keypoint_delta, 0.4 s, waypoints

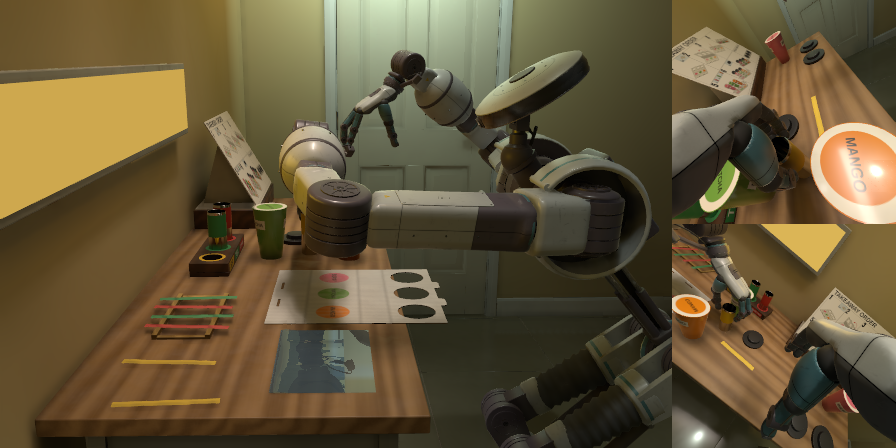R 102 248 1927, 0 100 0, -98 0 -17, 119, tips 21 -14 152, 30 130 154, 6 130 155. L -72 409 1667, 0 100 0, 27 0 -96, 55, tips 21 -21 153, 34 -97 154, 9 -96 155. Base. Camera 1359, 0 25 97, 100 1 0

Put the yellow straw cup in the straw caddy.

R500500500t500500500i500500500m500500500 L500510500498501505501501495t500499500i500503500m500503500 B500500500
